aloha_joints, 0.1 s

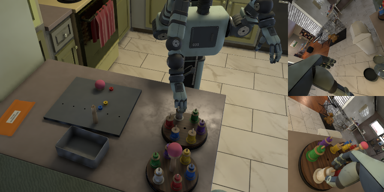R joints 152 -11 -11 115 -17 2 3, 535 -194 89, 2 0 -100, 100 6 2, 30, tips 12 18 104, 20 61 106, 5 60 105, -8 34 54. L joints 169 22 49 111 67 -28 2, 447 168 280, 0 0 -100, -96 -29 0, 81, tips 13 10 103, 18 -89 104, 3 -89 105, -11 -90 102. Torso joints 718. Base. Camera 1383 -436 910, -75 7 -66, 9 100 0
[2.955, 0.393, 0.852, 1.944, 1.165, -0.482, 0.030, 1.00, 0.013, 0.010, 0.103, 0.018, -0.089, 0.104, 0.003, -0.089, 0.105, -0.011, -0.090, 0.102, 2.650, -0.193, -0.193, 2.010, -0.289, 0.029, 0.048, 0.37, 0.012, 0.018, 0.104, 0.020, 0.061, 0.106, 0.005, 0.060, 0.105, -0.008, 0.034, 0.054, 0.718, 0.000, 0.000, 0.000]

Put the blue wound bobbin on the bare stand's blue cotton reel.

[2.957, 0.393, 0.852, 1.946, 1.166, -0.482, 0.031, 1.00, 0.013, 0.010, 0.103, 0.018, -0.089, 0.104, 0.003, -0.089, 0.105, -0.011, -0.090, 0.102, 2.716, -0.185, -0.205, 2.003, -0.302, -0.045, 0.040, 0.39, 0.012, 0.017, 0.104, 0.020, 0.062, 0.105, 0.005, 0.062, 0.105, -0.008, 0.033, 0.055, 0.718, 0.000, 0.000, 0.000]
